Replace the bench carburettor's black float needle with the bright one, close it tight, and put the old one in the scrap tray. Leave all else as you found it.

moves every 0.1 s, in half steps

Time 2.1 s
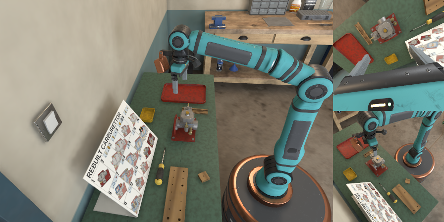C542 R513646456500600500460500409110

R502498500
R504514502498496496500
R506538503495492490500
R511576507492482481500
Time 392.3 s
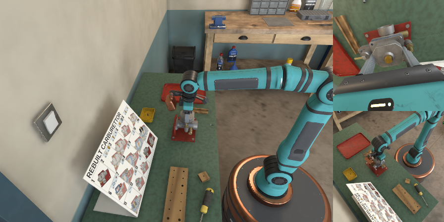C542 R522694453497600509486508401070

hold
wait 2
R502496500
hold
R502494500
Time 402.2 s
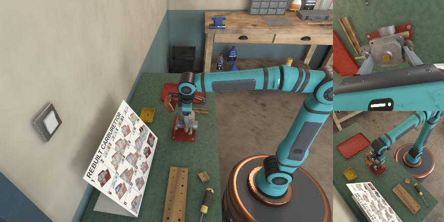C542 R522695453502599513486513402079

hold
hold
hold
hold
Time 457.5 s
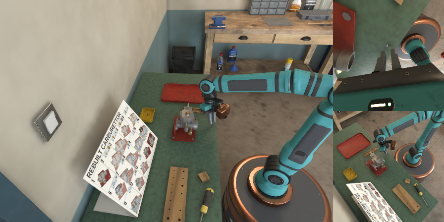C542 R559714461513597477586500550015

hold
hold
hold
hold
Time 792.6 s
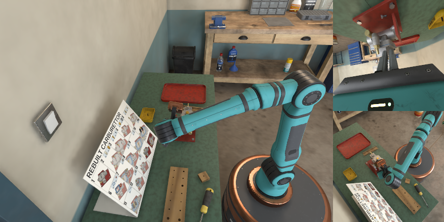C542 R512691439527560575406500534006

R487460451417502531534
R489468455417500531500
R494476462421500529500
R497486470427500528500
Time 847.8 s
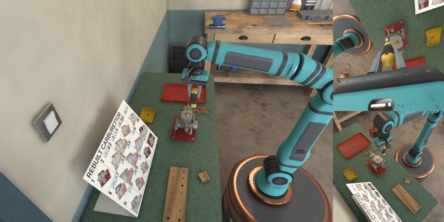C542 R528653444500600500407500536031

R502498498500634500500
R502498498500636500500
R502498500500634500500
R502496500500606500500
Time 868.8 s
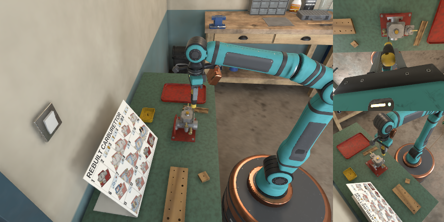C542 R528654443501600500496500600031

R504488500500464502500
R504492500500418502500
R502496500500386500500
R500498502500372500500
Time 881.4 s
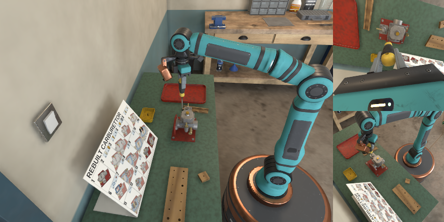C542 R515652464501600500529500404031

R500506498
R500506498
hold
R502500500
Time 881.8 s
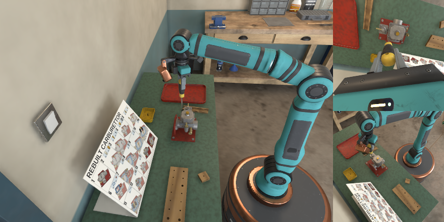C542 R515653464501600500529500404031

hold
R504498500500500502500
hold
hold
R502498500500544500500
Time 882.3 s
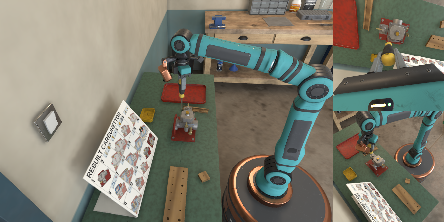C542 R515653464500600500529500404031

R502498500500588500500
R502498502500624500500
R502498500500632502500
R502498500500632502500
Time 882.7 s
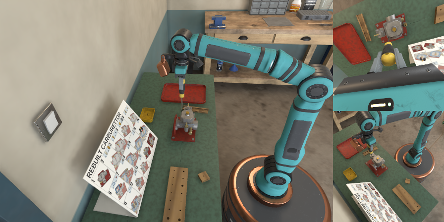C542 R515653464500600500469500405031

R502498500502632500500
R502498500500632500500
R504498500500634500500
R504498500500634502500
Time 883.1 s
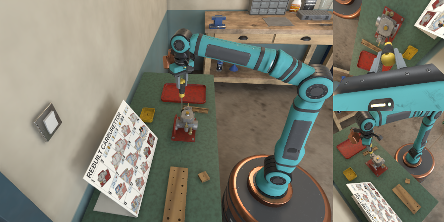C542 R515653464500600500410500456031

R504498498500634500500
R502498498500632500500
R502498498500632500500
R504498498500632500500
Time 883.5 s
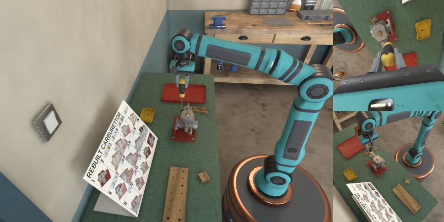C542 R516653464500600501406500534031

R504498500500632500500
R502498500500634500500
R502498498500634500500
R502498498500634500500
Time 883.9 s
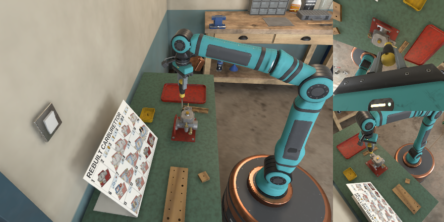C542 R516653464500600500460500592031

R502496498500612500500
R502492500500570500500
R502488500498512500500
R504488500498452500500
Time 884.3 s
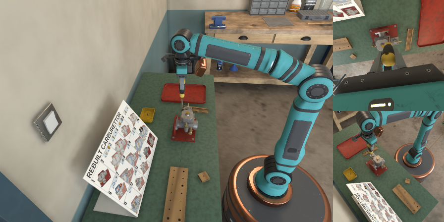C542 R516653464501600500508500600031

R504492500498408500500
R502496500500382500500
R500498500500372500500
R502498500500368502500
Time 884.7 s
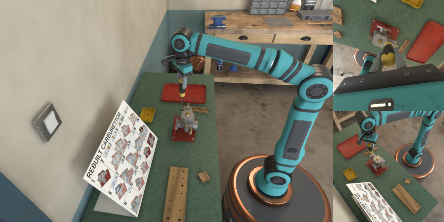C542 R516652464501600500448500586031

R502498500500368502500
R502496500500368502500
R500496500500368500500
R500498500500366500500
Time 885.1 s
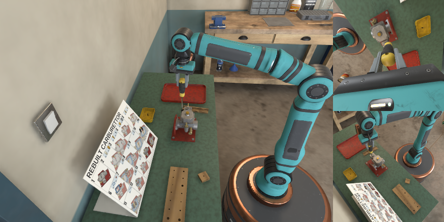C542 R516652464500600500403500523031

R502498500500366500500
R502498500500366500500
R502496500500366500500
R500498500500366500500
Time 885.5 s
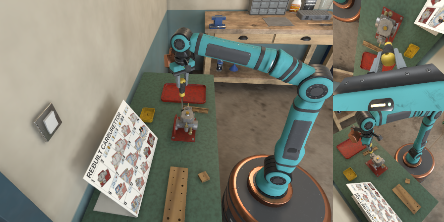C542 R515652464501600501417501445031

R502498498498366500500
R502498498498374500500
R502496498498392500500
R502498500500418500500
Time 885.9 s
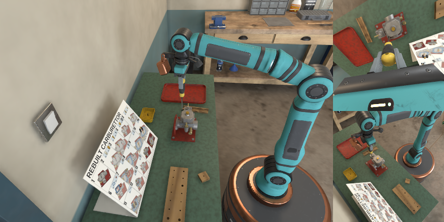C542 R515652464500600500478500402031

R502502500500452500500
R504506500
hold
hold
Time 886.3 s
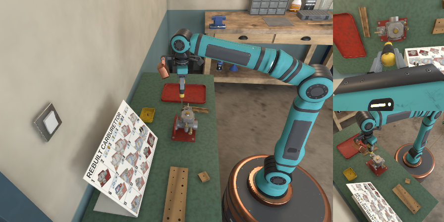C542 R515653464500600500499500400031

R502498500500500500500
hold
hold
R502498500500544500500
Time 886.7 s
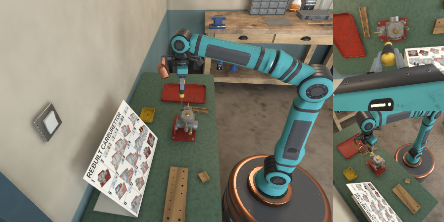C542 R515653464500600500499500400031

R502498500500590500500
R502498500500626500500
R502498500500634500500
R504498500502634500500
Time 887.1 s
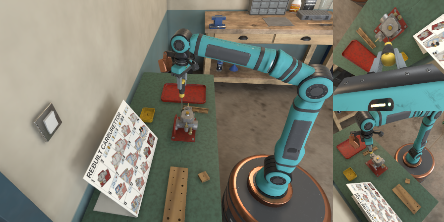C542 R515653464501600500433500426031

R504498500502636500500
R504498500502634500500
R504498500500634500500
R504498500500634500500
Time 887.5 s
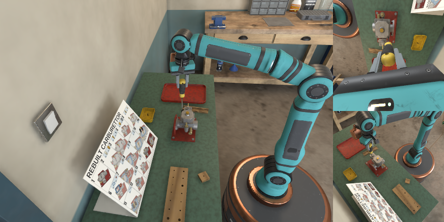C542 R516653464500600500400500497031

R504498498502634500500
R502498498502636500500
R502498498500636500500
R502498500500636500500
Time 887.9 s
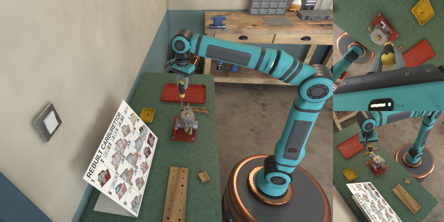C542 R516653464500600500430500571031

R502498500500634500500
R502498498500634500500
R502496498500606500500
R502490498500562500500
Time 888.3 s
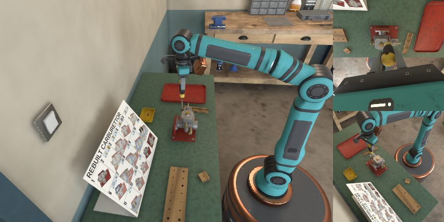C542 R516653464501600501496500600031

R502488500500498500500
R504490500500444500500
R504494502500402500500
R502496500500380500500
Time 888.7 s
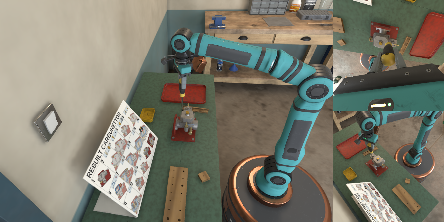C542 R516652464501600500463500593031

R502496500500370500500
R500498500500368500500
R502498500500368500500
R502498500498368500500
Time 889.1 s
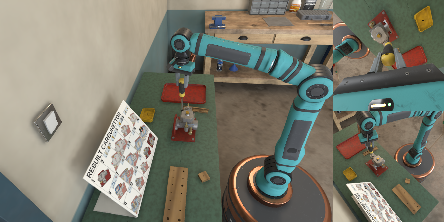C542 R516652464501600501408500539031

R502498500498366500500
R502496500500366500500
R500496500500366502500
R502496500500368502500
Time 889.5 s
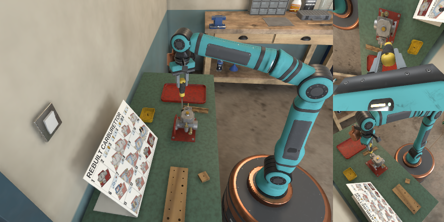C542 R515652464500600501408500460031

R502498500498368500500
R502498500500366500500
R500498498500366500500
R502498498500376500500
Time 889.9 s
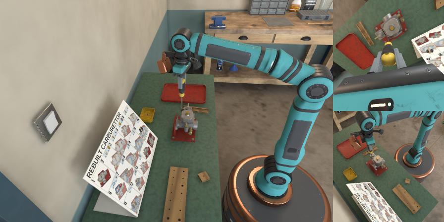C542 R515652464500600501465501406031

R502496498500396500500
R502500500498426500500
R502504500498458500500
R502506500
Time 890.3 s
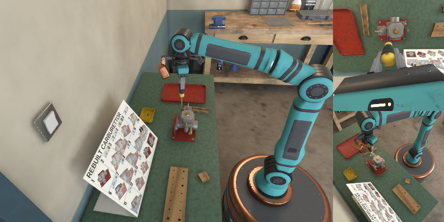C542 R515653464500600500507500400031

hold
hold
R502496500
R504492500
R504496500
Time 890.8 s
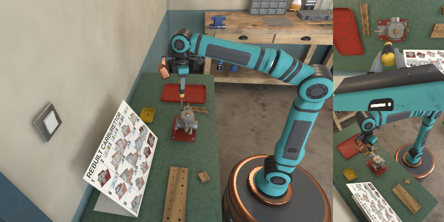C542 R515653464500600500508500400031

R504502500
hold
hold
hold
